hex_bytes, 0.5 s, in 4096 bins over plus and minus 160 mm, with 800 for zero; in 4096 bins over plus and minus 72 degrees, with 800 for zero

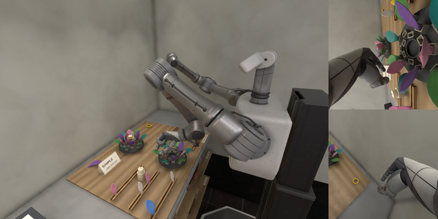R -55 312 1234, 1 100 0, -98 1 21, 10, tips 16 32 134, 17 68 135, 7 48 80, -11 44 71. L -46 533 716, -71 59 -38, 51 5 -86, 9, tips 16 -32 134, 17 -68 135, 7 -47 80, -11 -43 71. Base. Camera 641, -1 38 92, 100 3 0

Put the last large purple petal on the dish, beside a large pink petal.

807805800800800800E7C80080080080080080080080080080080080053350EBC07B392C7B9E7F800800800800800800800800800800800800800800800
